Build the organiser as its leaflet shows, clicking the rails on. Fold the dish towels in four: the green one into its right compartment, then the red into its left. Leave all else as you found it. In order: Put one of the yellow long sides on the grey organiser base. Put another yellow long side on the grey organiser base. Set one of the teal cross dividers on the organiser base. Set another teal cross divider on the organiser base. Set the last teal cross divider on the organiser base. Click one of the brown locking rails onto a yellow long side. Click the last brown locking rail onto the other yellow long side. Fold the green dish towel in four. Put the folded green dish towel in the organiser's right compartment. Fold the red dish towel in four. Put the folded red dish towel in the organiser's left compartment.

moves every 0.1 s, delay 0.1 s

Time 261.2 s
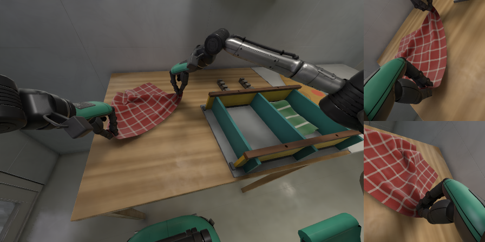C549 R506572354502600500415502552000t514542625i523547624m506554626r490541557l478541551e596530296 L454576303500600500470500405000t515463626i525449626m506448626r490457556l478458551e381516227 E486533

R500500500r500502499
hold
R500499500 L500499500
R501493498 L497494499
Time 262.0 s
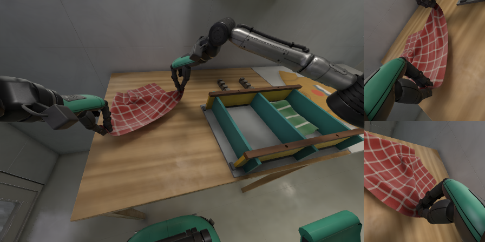C549 R507565352502600499415502552000t514542625i523547624m506554626r490543556l478542551e597527295 L451569303500600500470500405000t515463626i525449626m506448626r490457556l478458551e380516224 E486533

R511460480501504502500 L492458498502499499500
R513461475502506503500 L495457499503500499500
R515459473503507504500 L497456500504500499500
R515458472503507504500 L498456499505500499500
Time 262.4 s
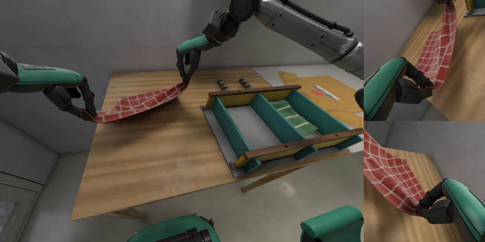C549 R512549343498600502418497558000t514542625i523547624m506554626r490543556l478542551e603522290 L448552303501600504470504405000t515463626i525449626m506448626r490457556l478458551e380514219 E486533

R515458471502507504500 L499456499504500499500e502488495
R515459471502507504500 L499455499504500498500
R515459472503506504500e514488483 L499455499504500498500
R515458472503506503500 L499455500504500499500
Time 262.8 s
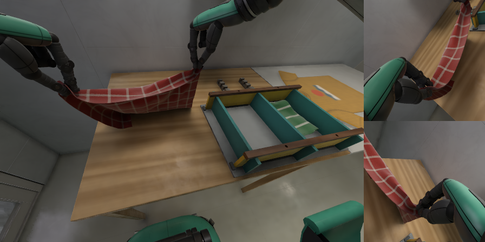C549 R518532332492599507425490565000t514542625i523547624m506554626r490543556l478542551e611519283 L448533302504599510471511405000t515463626i525449626m506448626r490457556l478458551e380510216 E486533

R515458471502507503500 L499456500504500499500
R512466476502506503500 L499463499504500499500
R509474482501504502500 L499472499503500499500
R505485490500502501500 L500484500e501499505
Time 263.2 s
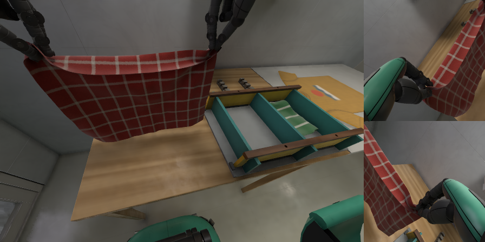C549 R523517322489599512432483571000t514542625i523547624m506555626r490543556l478542551e616515277 L447516302505599516471517406000t515463626i525449626m506448626r490457556l478458551e382506217 E486533

hold
hold
hold
hold
